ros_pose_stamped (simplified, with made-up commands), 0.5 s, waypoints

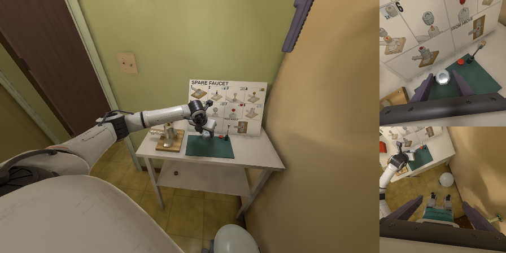R 372 3 506, 0 0 -100, 0 -100 0, 128. L 639 323 46, 52 6 -85, 11 -99 0, 60. Base. Head 38 37. Camera 138 54 515, 63 49 -60, 62 -79 0
right_pose: {position: {x: 0.3725, y: 0.0025, z: 0.5057}, orientation: {x: -1.000, y: 0.000, z: 0.000, w: 0.000}}
right_gripper: {position: 0.1280}
left_pose: {position: {x: 0.6385, y: 0.3226, z: 0.0458}, orientation: {x: -0.960, y: -0.054, z: -0.273, w: 0.014}}
left_gripper: {position: 0.0604}
base: {forward: 0.0000, left: 0.0000, turn_left: 0.000}
head: {pan: 0.666, tilt: 0.644}

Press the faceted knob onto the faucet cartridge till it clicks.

right_pose: {position: {x: 0.3725, y: 0.0024, z: 0.5057}, orientation: {x: -1.000, y: 0.000, z: 0.000, w: 0.000}}
left_pose: {position: {x: 0.6380, y: 0.3227, z: 0.0268}, orientation: {x: -0.960, y: -0.055, z: -0.274, w: 0.014}}
base: {forward: 0.0001, left: 0.0002, turn_left: 0.000}
head: {pan: 0.664, tilt: 0.642}
